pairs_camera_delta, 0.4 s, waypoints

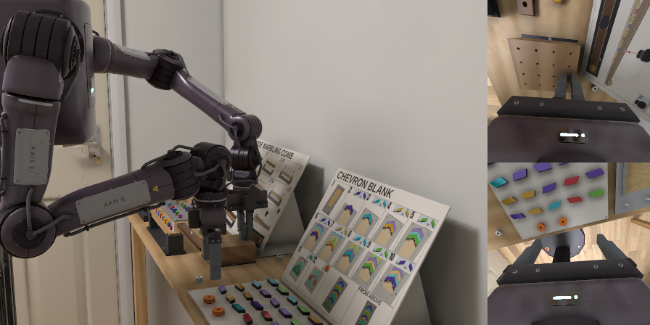R -64 201 1237, 1 99 17, 17 16 -97, 110. L 4 191 1637, 1 99 17, 94 -7 33, 8. Base. Camera 531, -1 -99 -17

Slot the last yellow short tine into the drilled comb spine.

R: position x=+0 y=+0 z=+0 rotation rx=+0.0 ry=+0.0 rz=-0.1 | L: position x=+1 y=-7 z=-1 grip=-8 | base forward=+0 left=+0 turn_left=+0.0
